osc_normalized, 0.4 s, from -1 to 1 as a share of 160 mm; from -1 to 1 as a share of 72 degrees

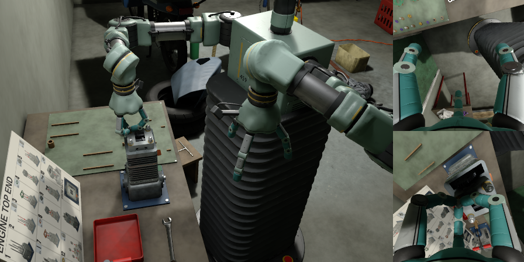R 492 -85 232, 0 0 -100, -17 98 0, 8, tips 0 -12 131, 11 6 131, -10 6 132. L 339 303 386, 0 0 -100, 0 -100 0, 142, tips 0 82 147, 71 -41 147, -71 -41 147. Base. Camera 790 778 971, -41 -66 -63, -86 51 3

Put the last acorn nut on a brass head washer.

[0.001, -0.001, -0.002, 0.000, -0.002, -0.609, 1.00, 0.000, 0.000, 0.000, 0.000, 0.000, 0.000, 0.000, 0.000, 0.000, 0.000, 0.000, 0.000, 0.000, 0.000, 0.000, -1.00, 0.000, 0.000, 0.000, 0.000, 0.000, 0.000, 0.000, 0.000, 0.000, 0.000, 0.000, 0.000]
